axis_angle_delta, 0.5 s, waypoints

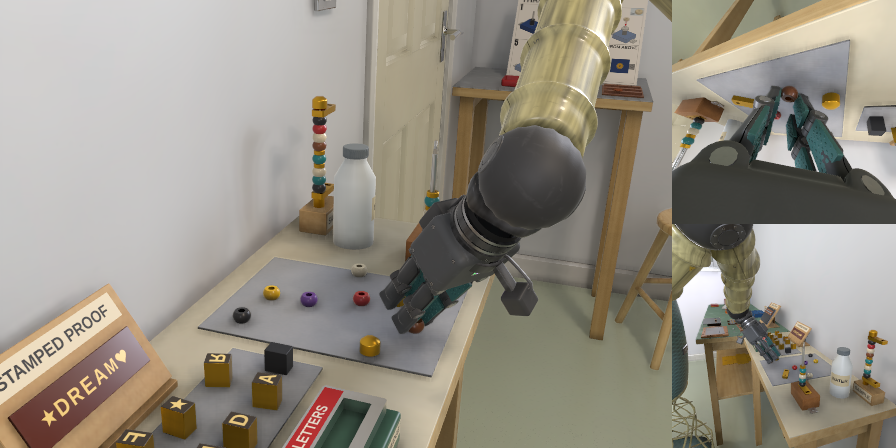R 557 -131 43, 54 -30 -78, 50 87 0, 19. Camera 327 518 399, 41 -83 -36, -89 -45 2

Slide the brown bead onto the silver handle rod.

position: 2.8 -13.2 12.9; rotation: 0.15 -0.05 0.99 27.7; gripper: 1.2
